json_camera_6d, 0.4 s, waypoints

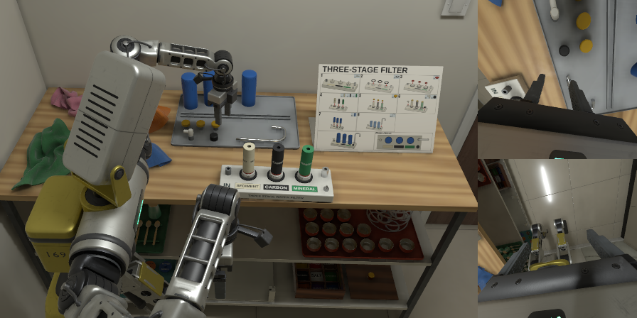R -36 229 955, -1 72 69, -2 69 -72, 110. L -53 -144 1534, -2 73 69, 51 -58 63, 48. Base. Camera 1938, 1 -72 -69
{"right": {"position": [-0.036, 0.229, 0.955], "rotation": [1.000, 0.021, -0.001, -0.015, 0.692, -0.721], "gripper": 0.110}, "left": {"position": [-0.053, -0.144, 1.534], "rotation": [-0.861, -0.359, 0.359, 0.508, -0.584, 0.633], "gripper": 0.048}, "base": [0.000, 0.000, 0.000]}

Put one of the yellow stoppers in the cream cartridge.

{"right": {"position": [-0.036, 0.229, 0.955], "rotation": [1.000, 0.020, -0.001, -0.015, 0.692, -0.722], "gripper": 0.110}, "left": {"position": [-0.142, -0.166, 1.636], "rotation": [-0.977, -0.159, 0.142, 0.213, -0.670, 0.711], "gripper": 0.048}, "base": [0.000, 0.000, 0.000]}
